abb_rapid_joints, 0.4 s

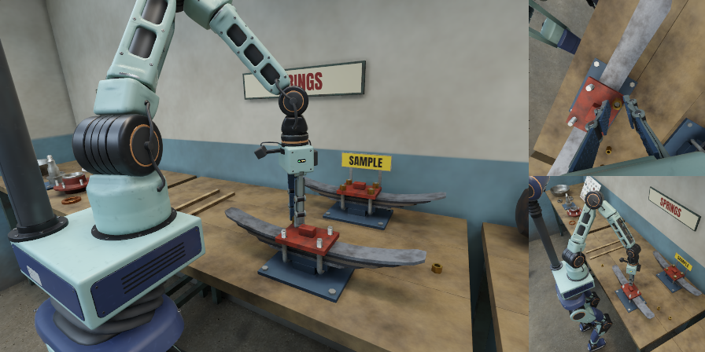R joints -17 29 -54 129 37 39 -19, 342 -180 126, -1 0 -100, 71 71 -1, 30. Torso joints 379. Base. Camera -233 -484 431, 79 54 -29, 55 -83 -6
MoveAbsJ [-17.2,28.6,-54.1,129.4,37.1,39.3,-18.7], vmax, fine, tool0;
g_MoveTo 30.3;
Set_torso [379.2];
Set_base [0.0,0.0,0.0];

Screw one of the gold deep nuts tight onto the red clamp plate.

MoveAbsJ [-7.2,23.7,-42.0,129.5,27.4,35.9,-61.6], vmax, fine, tool0;
Set_torso [380.1];
Set_base [0.0,0.1,0.0];
